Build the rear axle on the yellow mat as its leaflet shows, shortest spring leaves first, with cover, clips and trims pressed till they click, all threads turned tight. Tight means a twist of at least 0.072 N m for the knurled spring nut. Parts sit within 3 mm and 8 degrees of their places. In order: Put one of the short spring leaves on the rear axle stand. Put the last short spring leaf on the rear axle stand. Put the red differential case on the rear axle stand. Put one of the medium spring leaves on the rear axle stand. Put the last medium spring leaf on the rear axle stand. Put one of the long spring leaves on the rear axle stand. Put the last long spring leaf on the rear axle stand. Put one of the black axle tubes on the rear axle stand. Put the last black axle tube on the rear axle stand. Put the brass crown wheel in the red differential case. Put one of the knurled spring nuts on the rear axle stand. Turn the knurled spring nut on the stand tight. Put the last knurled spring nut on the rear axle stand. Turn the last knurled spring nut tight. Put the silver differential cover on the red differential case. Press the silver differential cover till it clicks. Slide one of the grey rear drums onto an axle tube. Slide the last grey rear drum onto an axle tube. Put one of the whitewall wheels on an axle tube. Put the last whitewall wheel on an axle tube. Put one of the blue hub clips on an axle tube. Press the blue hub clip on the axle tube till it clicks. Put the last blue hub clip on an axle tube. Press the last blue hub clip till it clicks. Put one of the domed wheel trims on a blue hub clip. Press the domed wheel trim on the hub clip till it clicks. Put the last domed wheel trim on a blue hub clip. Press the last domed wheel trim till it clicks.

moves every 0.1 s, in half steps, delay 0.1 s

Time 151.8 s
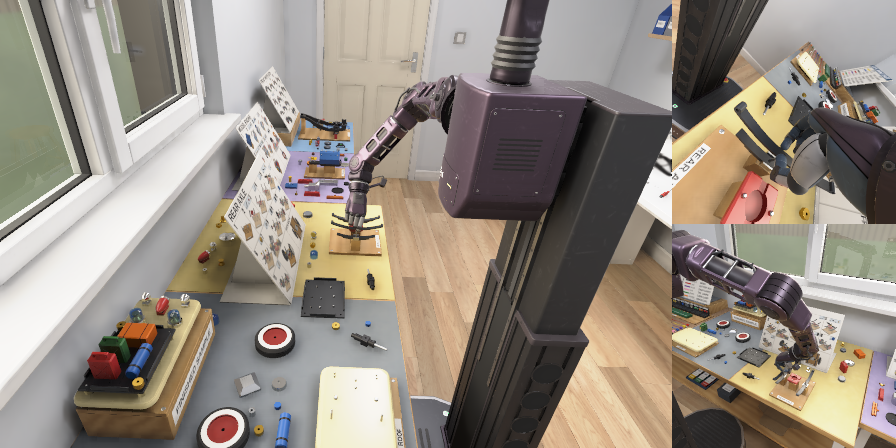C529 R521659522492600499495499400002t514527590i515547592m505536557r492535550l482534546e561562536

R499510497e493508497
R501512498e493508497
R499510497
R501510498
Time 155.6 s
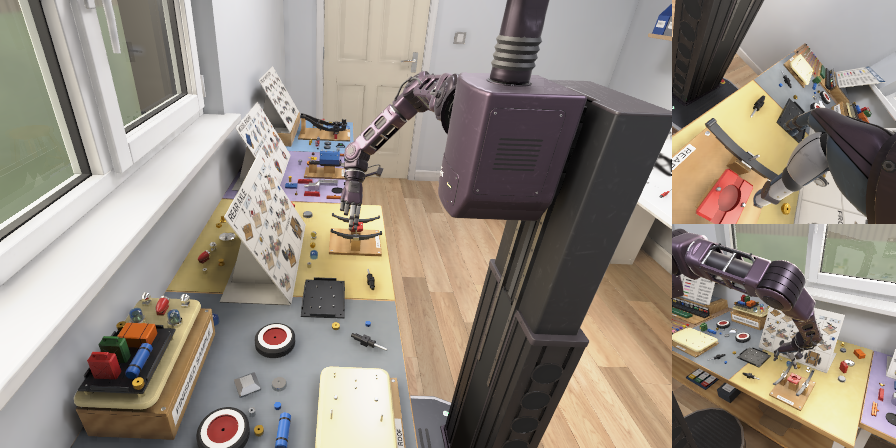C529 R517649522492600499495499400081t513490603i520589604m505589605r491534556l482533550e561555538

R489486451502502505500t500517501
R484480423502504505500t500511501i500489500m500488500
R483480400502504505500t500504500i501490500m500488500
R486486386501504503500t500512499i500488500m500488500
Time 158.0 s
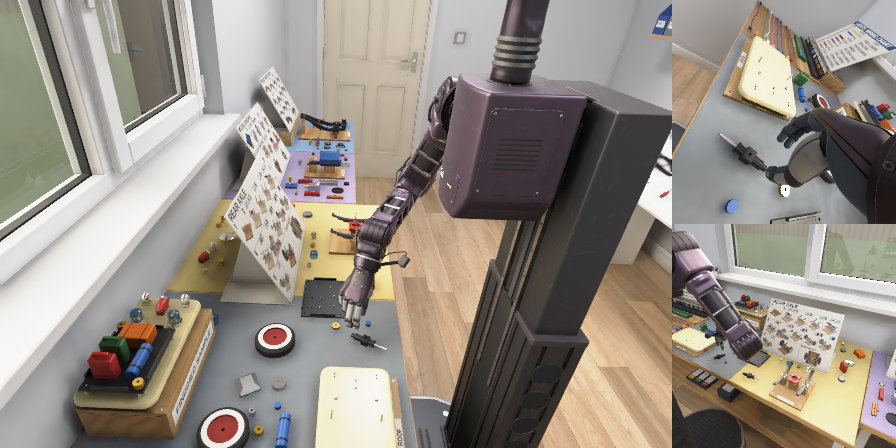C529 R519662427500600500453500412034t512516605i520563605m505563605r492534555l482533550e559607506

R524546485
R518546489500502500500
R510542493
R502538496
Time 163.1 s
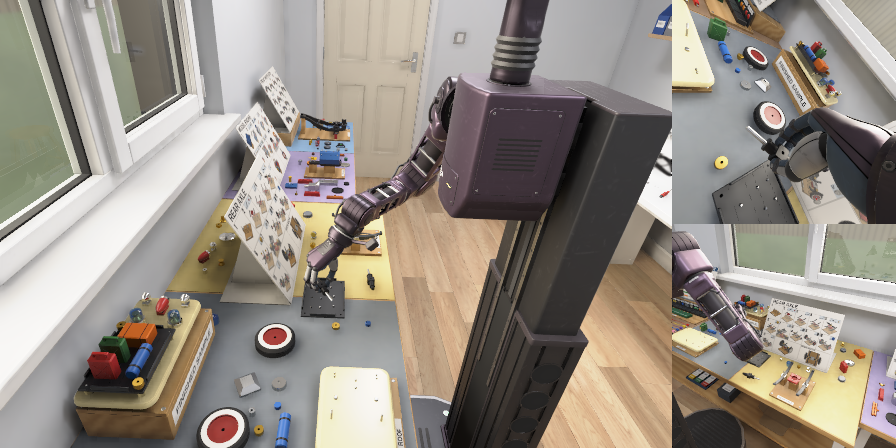C529 R496651446499600501413500451015t512527604i520555605m505554605r492535548l482535544e562606511

B506474447
B507469438
B507465431
B507464427
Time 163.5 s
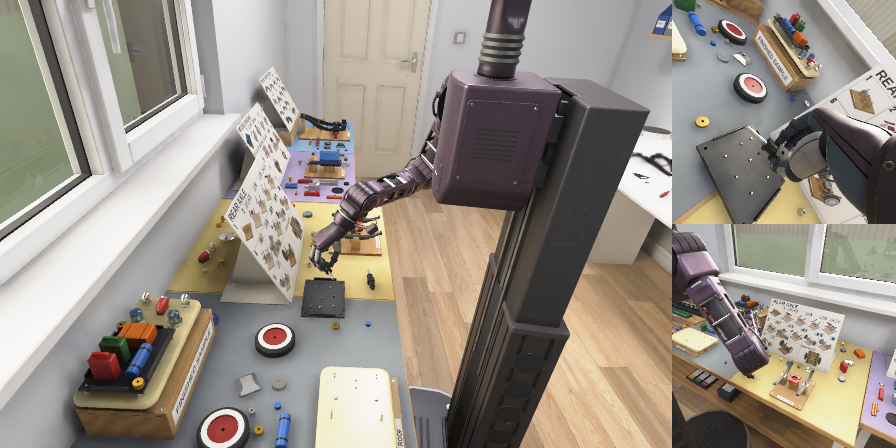C529 R500651473499600501406500467015t512527604i520555605m505554605r492535548l482535544e576606526

B507465428
B507466430
R500500496500500500500 B506469436
R500500496 B505473445
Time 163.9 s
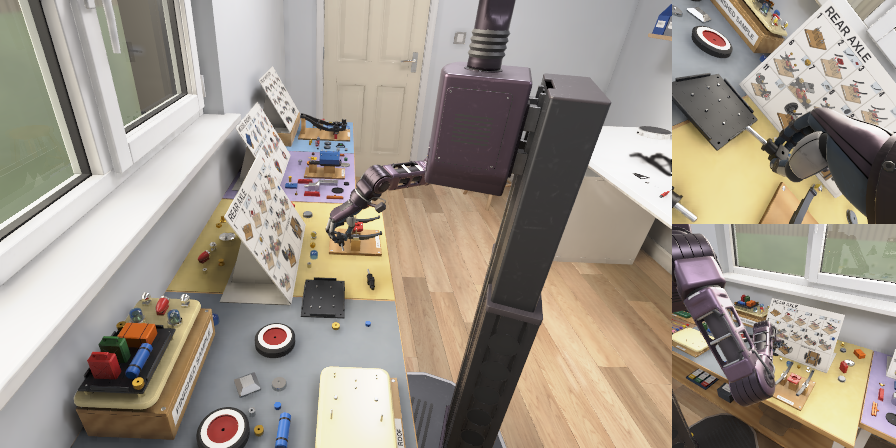C529 R511651505500600501401500488015t512527604i520555605m505554605r492535548l482535544e596606540

B505478455
B504485469
B502492483
Rt500514495i499492497m501491496r500501499l500501499
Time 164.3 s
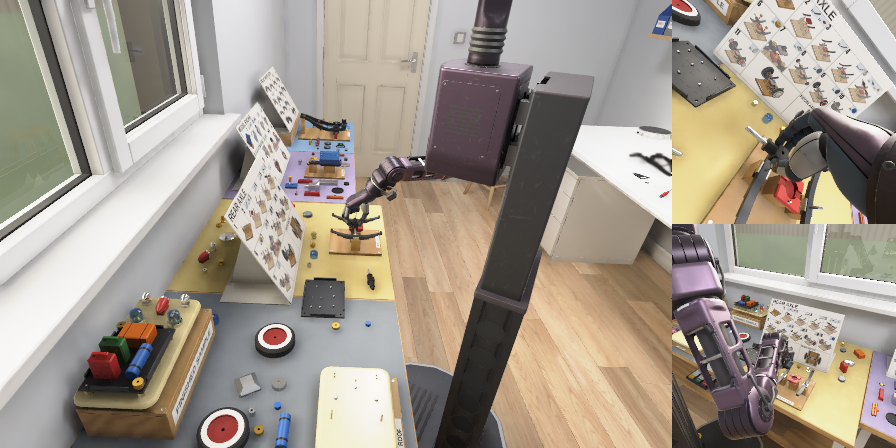C529 R520651522500600501400500500015t512527604i520555605m505554605r492535548l482535544e607606545

hold
hold
hold
hold
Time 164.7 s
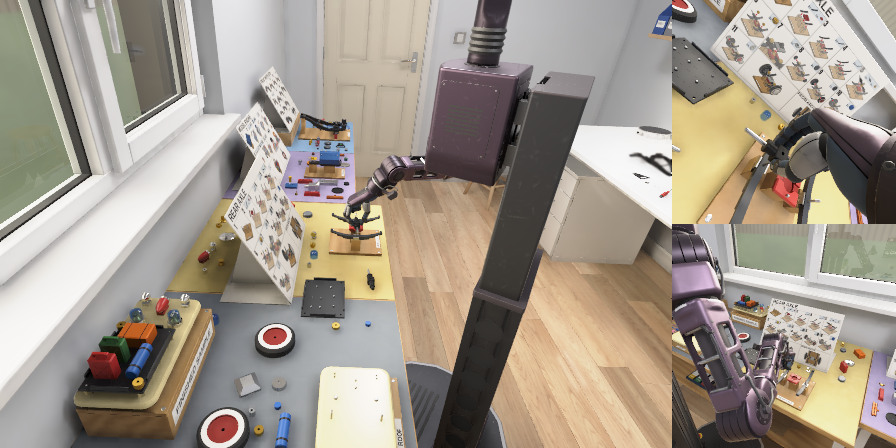C529 R520651521500600501400500500015t511526604i520553604m506554605r492536547l482536543e607606545

R500500500500502504500
R502504502499504510500
R504506504499504512500t503515495i499494498m499492496
R504508504
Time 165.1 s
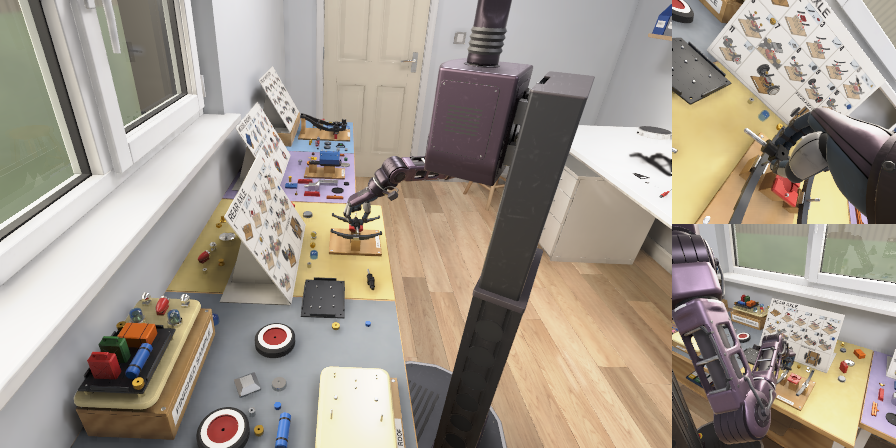C529 R521652522495600501400495502015t511526604i520553604m506554605r492536547l482536543e610606544

R500510500
R498510498
R498510498
R500512498
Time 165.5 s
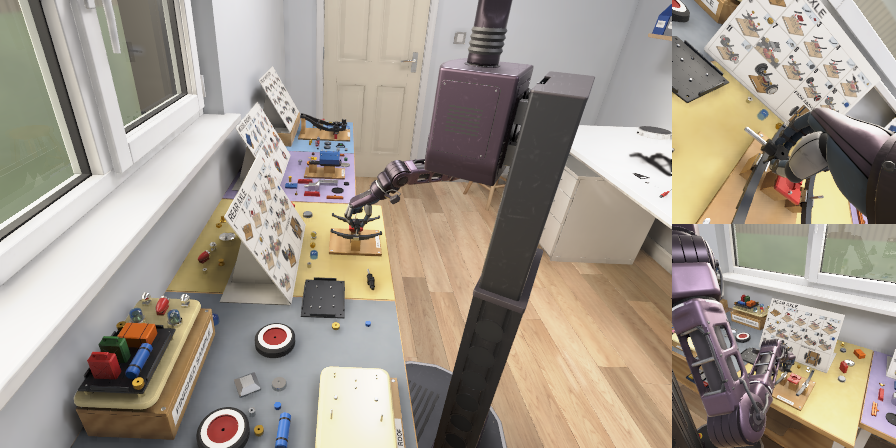C529 R521654523493600501400493502015t512526604i520554604m506553604r492536547l482536543e611606543

R500512498
R500510498
R500510498
R500512498
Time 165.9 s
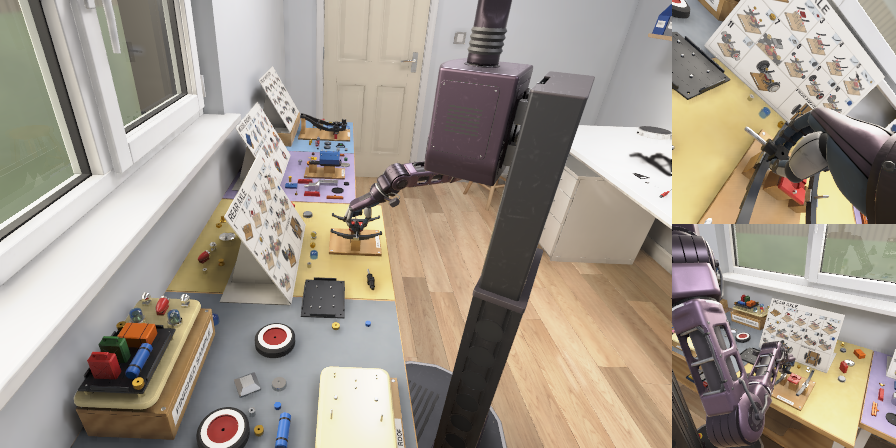C529 R521656523493600501400493502015t512526604i520554604m506554604r492536547l482536543e611607543

R500512498
R500512498
R500512498
R500512498
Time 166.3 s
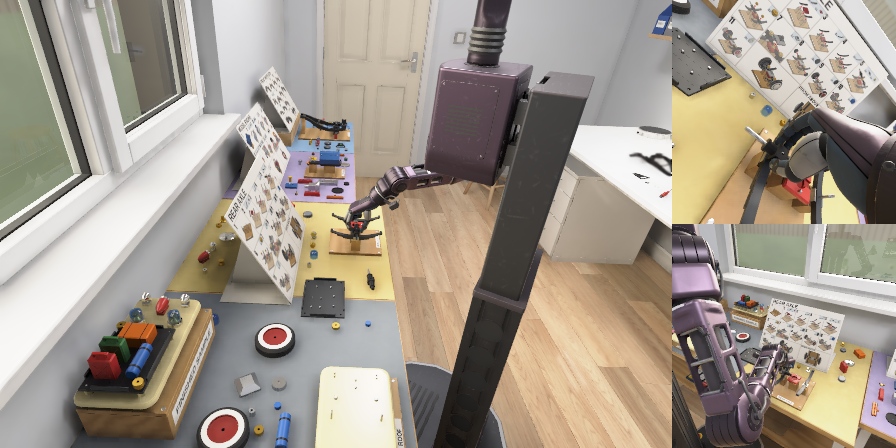C529 R521659523493600501400493502015t512526604i520554604m506554604r492536547l482536543e610607542

R500510498
hold
hold
Rm499493498
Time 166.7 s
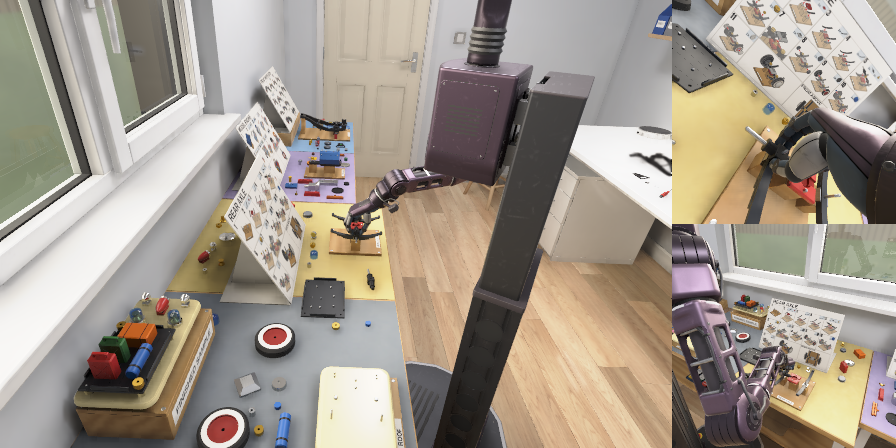C529 R521661523493600501400493502015t512526604i520554604m506554605r492536547l482536543e610607541

Rt501507498i500497499m499496499
Rt500499500i500501500m501500500
Rt500497500i500502500m501502500
Rt500497500i500502500m500502499
hold
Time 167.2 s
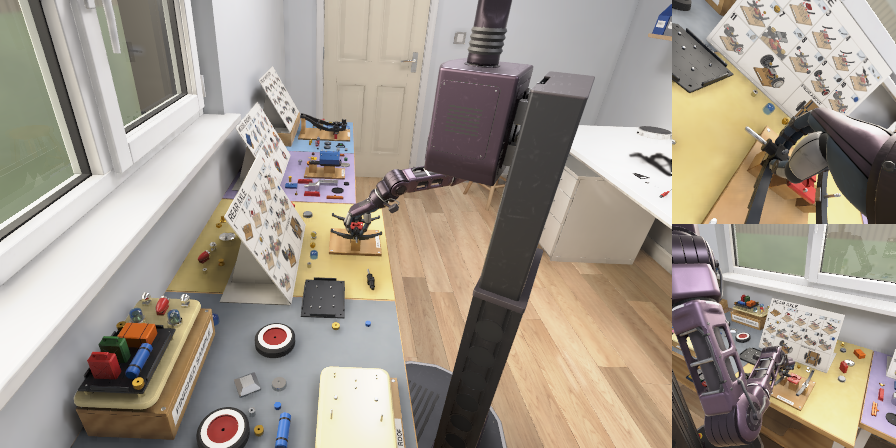C529 R521661523493600501400493502019t512524604i520556604m507556605r492536547l482536543e610607541

R500500500m500501500
R500490500i500498500
R500472498t500498500i500499500r500500501l500499502
R498456502m500501500
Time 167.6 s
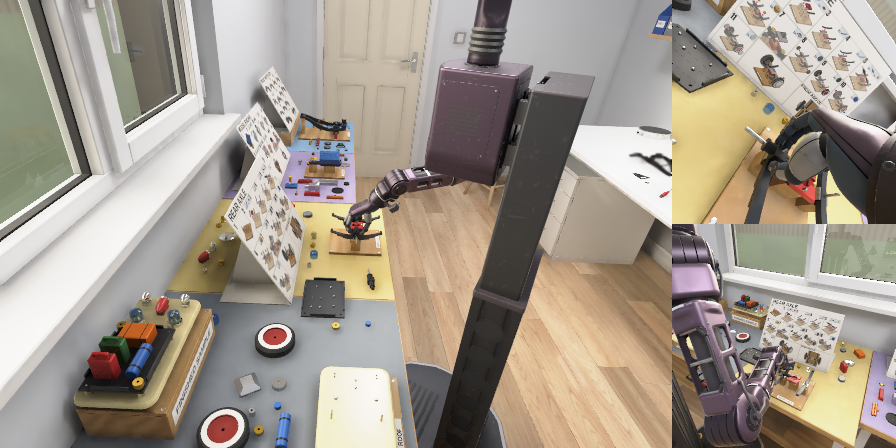C529 R521659523493600501400493502021t512523604i520556605m506557605r492536547l482536543e611607542

R499446510l501498502
R500450516i500502500m499501500r500497503l501499502
R498462516t500499501i500502501r500498505l500499502
R497478512i500502501r500500504
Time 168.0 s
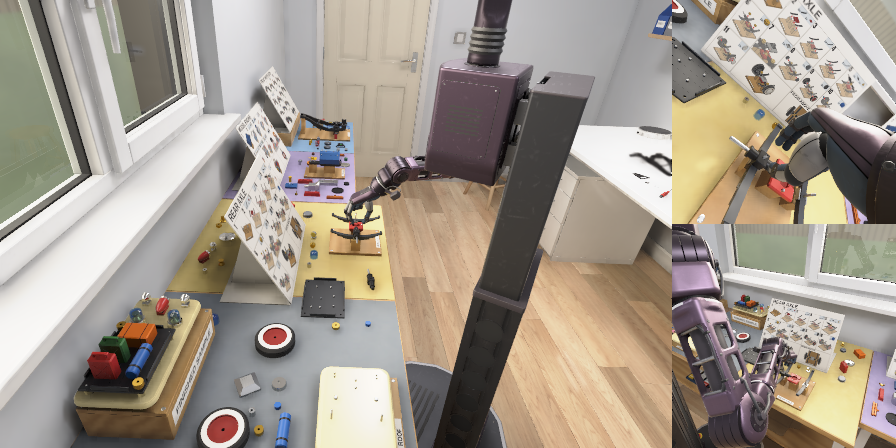C529 R521649525493600501400493502024t512521604i520557604m506558605r492534549l482534545e611603547

R498490504r500500503l500500501
Rt501500500l500500501
Rr500500502l500500501
Rt501499500i500501500r500500502l500500501
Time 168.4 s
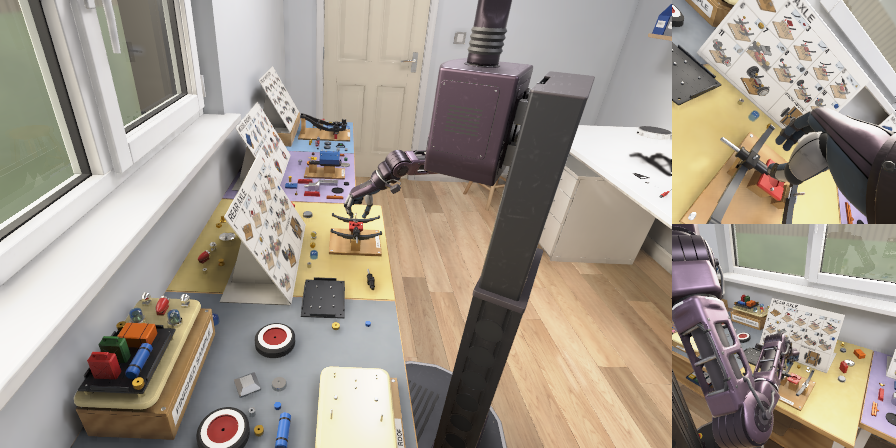C529 R521647526493600501400493502025t513520605i520558605m505558605r492534554l482533547e611603548

R505500487t500496500i500504500m500504500l501499503
R514498466500498500500t500496500
R523500439500494498500
R527504417500492498500
R523518401502492496500
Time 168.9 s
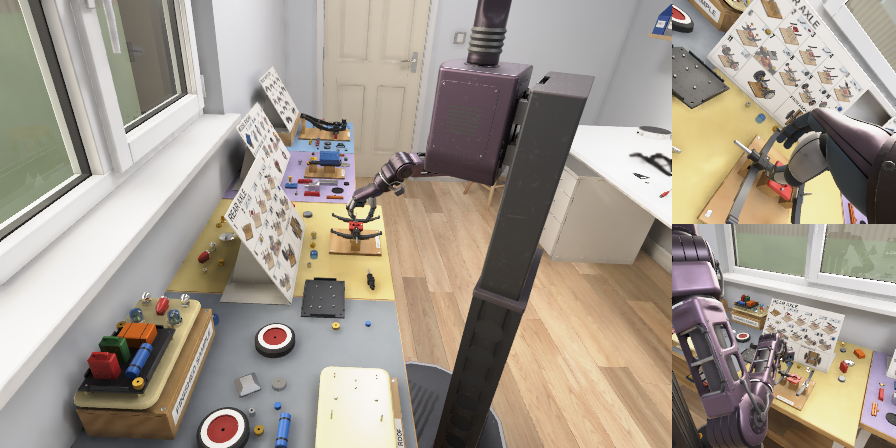C529 R525647518494600501400494500033t513517605i520562605m505562605r492534555l482532550e613606542

R516532394502490496500
R511544398499490494500
R508552413499492494500
R505550435499492494500
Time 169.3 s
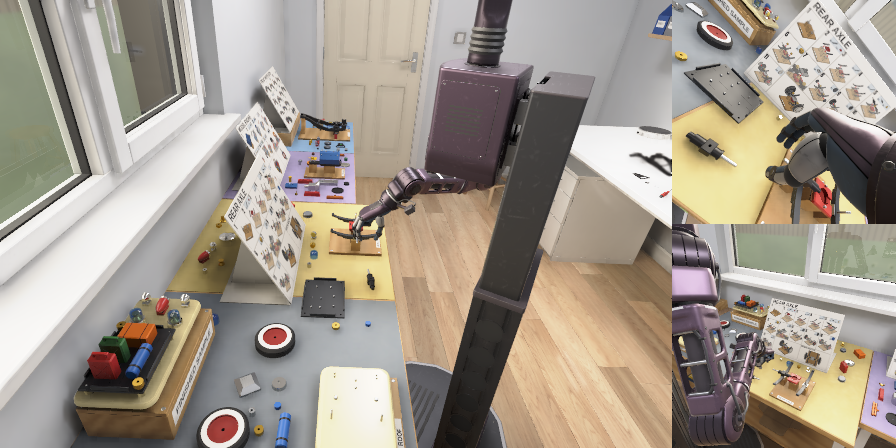C529 R528654496497600501400497493033t513516605i520562605m505562605r492534555l482532550e612614527

R503540457
R501526476498498498500
hold
hold
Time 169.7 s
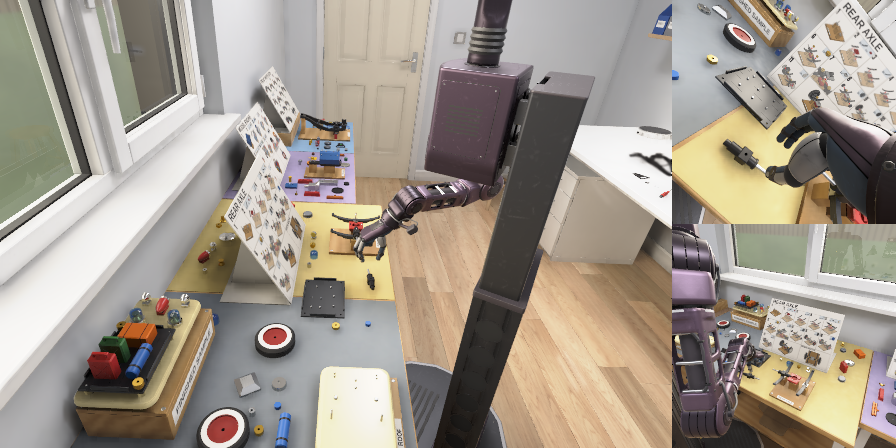C529 R529662488500600500400500490033t513516605i520562605m505562605r492534555l482532550e612615523

hold
hold
R498504496
R500520482
R505536469e498508478
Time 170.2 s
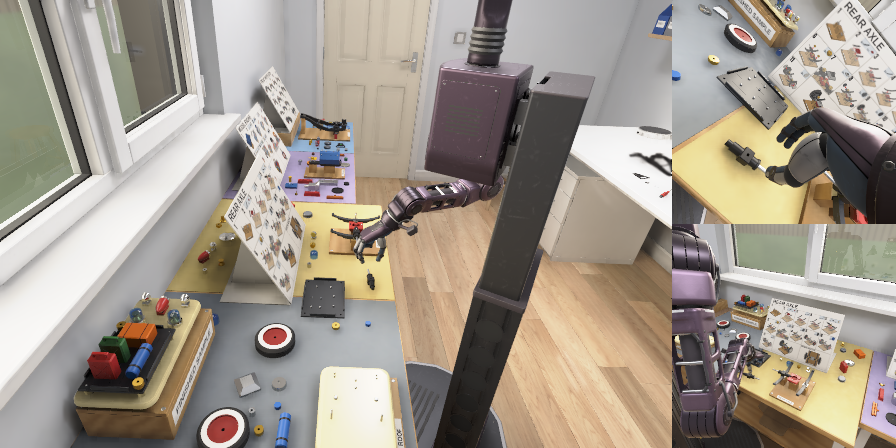C529 R529662488499600500400499490033t513516605i520562605m505562605r492534555l482532550e612616522

R505544469502500498500e498506478
R504544477
R501542488
R499538494
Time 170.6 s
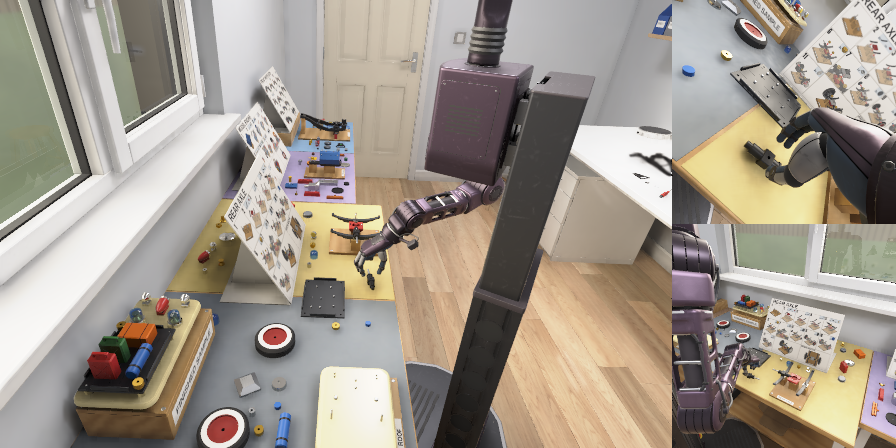C529 R530672482501600500400501490033t513516605i520562605m505562605r492534555l482532550e611617517

R498522500
R500508500
hold
Rt500507500i500494500m500495500
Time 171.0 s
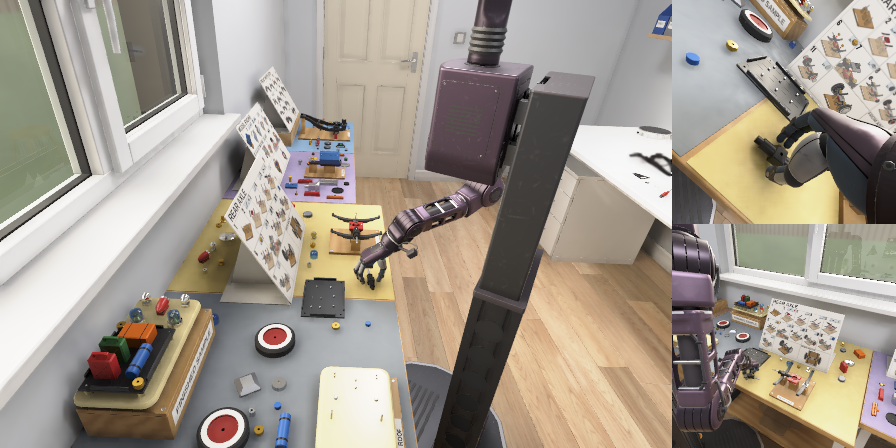C529 R530676482500600500400500490033t513516605i520562605m505562605r492534555l482532550e611617517

Rt500512500i500488500m500489500
Rt500509500m500489500
Rt500506498i500497499m500498499
Rt501511496i499496498m500498498r499501498l500501498
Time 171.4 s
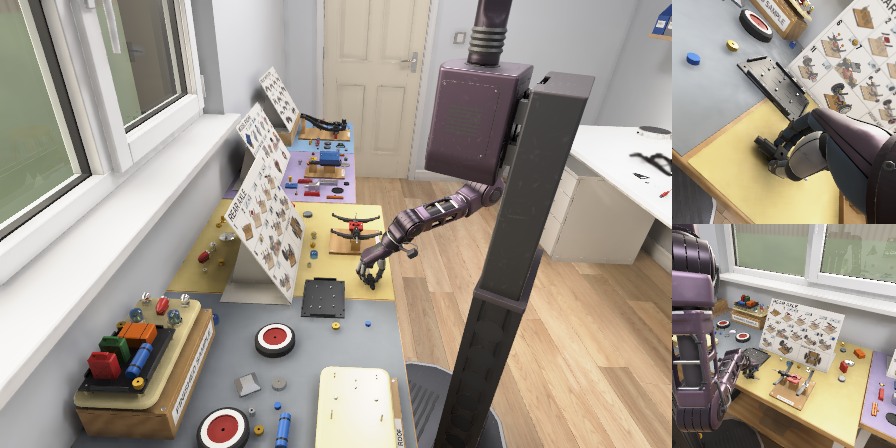C529 R530675482500600500400500490017t512524605i520553606m506554605r492534555l482532550e611617517

Rt502518493i499494497m499495497r500500497l500500498
Ri499492497m499493497
Rt502515495r500500498l501500498
Ri498491497r500500498
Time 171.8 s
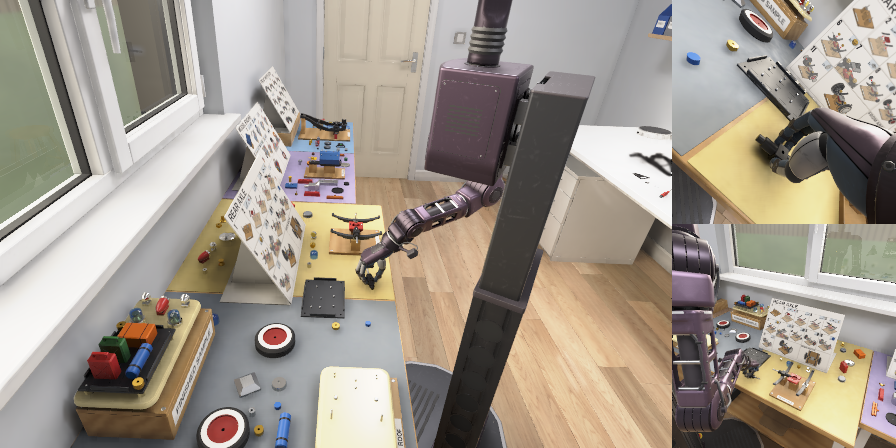C529 R530676482500600500400500490015t513527603i520555605m505555604r492534552l482533548e611617517

Rr500500498l501500498
Rr500500498l500500498
R498498498
R498494498r500500498l500500498
